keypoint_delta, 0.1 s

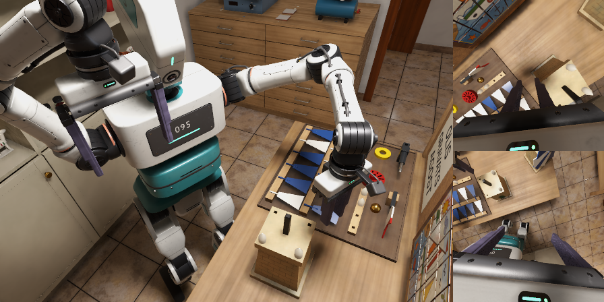R -200 372 403, 0 100 0, -83 0 -56, 128. L 216 663 437, 0 100 -1, -85 0 -53, 34. Base. Camera 888, -5 69 72, 100 8 0

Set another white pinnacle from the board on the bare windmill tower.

R500500500500500500500500500 L539523537501500503501500502 B500500500
